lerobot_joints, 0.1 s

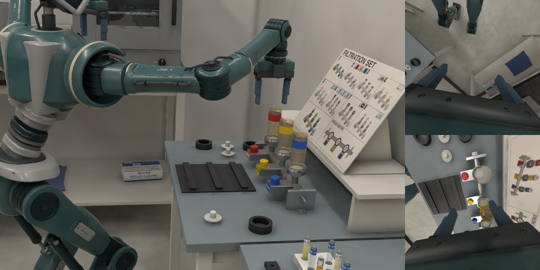R joints 97 65 -75 73 -94 111 -48, 476 -488 1004, 0 0 -100, 82 -58 0, 73. L joints 144 48 -103 115 -46 101 -113, 308 185 1120, 0 0 -100, 0 100 0, 110. Torso joints 306. Base. Camera -724 -1324 1391, 69 64 -33, 69 -72 5
{"right_j1.pos": 97.2, "right_j2.pos": 65.2, "right_j3.pos": -75.3, "right_j4.pos": 72.6, "right_j5.pos": -93.8, "right_j6.pos": 111.1, "right_j7.pos": -47.6, "right_grip.pos": 67, "left_j1.pos": 144.4, "left_j2.pos": 48.4, "left_j3.pos": -102.9, "left_j4.pos": 115.4, "left_j5.pos": -45.7, "left_j6.pos": 100.8, "left_j7.pos": -112.9, "left_grip.pos": 100, "t1.pos": 306.3, "forward.pos": 0.0, "left.pos": 0.0, "turn_left.pos": 0.0}

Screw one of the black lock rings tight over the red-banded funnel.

{"right_j1.pos": 94.9, "right_j2.pos": 63.4, "right_j3.pos": -74.5, "right_j4.pos": 80.6, "right_j5.pos": -91.3, "right_j6.pos": 110.0, "right_j7.pos": -39.9, "right_grip.pos": 71, "left_j1.pos": 144.4, "left_j2.pos": 48.5, "left_j3.pos": -102.9, "left_j4.pos": 115.4, "left_j5.pos": -45.7, "left_j6.pos": 100.8, "left_j7.pos": -112.9, "left_grip.pos": 100, "t1.pos": 306.3, "forward.pos": -0.1, "left.pos": 0.1, "turn_left.pos": 0.0}
